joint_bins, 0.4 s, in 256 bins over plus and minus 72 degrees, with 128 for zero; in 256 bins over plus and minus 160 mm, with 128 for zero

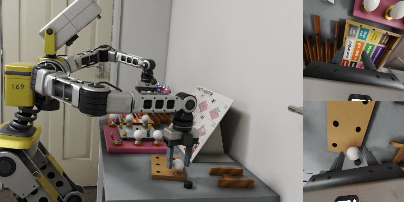R joints 83 58 -84 73 -93 89 -91, 506 -413 52, 0 0 -100, 97 26 0, 58. L joints 112 41 -114 87 -73 82 -48, 499 229 123, -1 0 -100, -100 -2 1, 52. Torso joints 311. Base. Camera 205 -1303 430, 21 96 -18, 98 -19 8

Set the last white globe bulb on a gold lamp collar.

127 128 128 128 128 127 128 133 128 128 128 128 128 128 128 119 128 128 128 128
